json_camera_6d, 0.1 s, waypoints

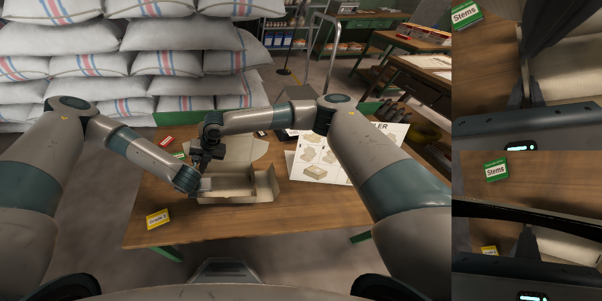R -106 86 682, -27 64 72, 96 16 22, 0. L -119 178 709, -1 36 93, 100 -2 2, 15. Base. Head 0 49. Camera 672, 0 -65 -76
{"right": {"position": [-0.106, 0.086, 0.682], "rotation": [-0.023, -0.752, 0.658, 0.962, 0.163, 0.220], "gripper": 0.000}, "left": {"position": [-0.119, 0.178, 0.709], "rotation": [-0.023, -0.932, 0.360, 1.000, -0.017, 0.019], "gripper": 0.015}, "base": [0.000, 0.000, 0.000], "head": [0.001, 0.852]}

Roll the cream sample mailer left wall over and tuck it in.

{"right": {"position": [-0.054, 0.065, 0.654], "rotation": [-0.027, -0.757, 0.653, 0.967, 0.146, 0.209], "gripper": 0.000}, "left": {"position": [-0.119, 0.179, 0.708], "rotation": [-0.020, -0.935, 0.354, 1.000, -0.013, 0.022], "gripper": 0.007}, "base": [0.000, 0.000, 0.000], "head": [-0.001, 0.850]}
